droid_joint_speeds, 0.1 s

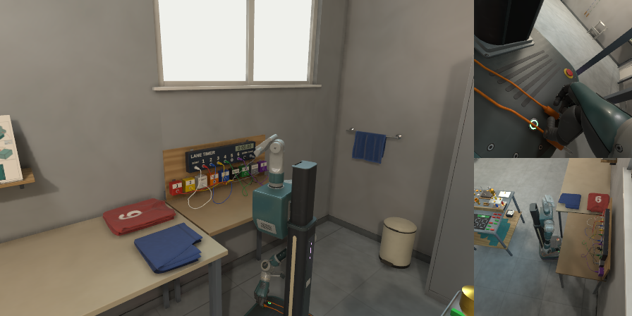R joints -15 23 -37 73 -116 46 75, 142 -72 251, -1 0 -100, -21 98 1, 14, tips 17 27 107, 18 67 107, 6 44 74, -10 40 66, -21 39 59. Torso joints 487. Base. Camera -601 1145 1556, 59 -76 -26, -79 -61 0

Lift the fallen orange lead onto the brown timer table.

[0.04, -0.06, -0.01, -0.16, 0.06, -0.04, -0.12, 0.86, 0.000, 0.000, 0.000, 0.000, 0.000, 0.000, 0.000, 0.000, 0.000, 0.000, 0.000, 0.000, 0.000, 0.000, 0.000, 0.000, 0.000, 0.000, 0.00]
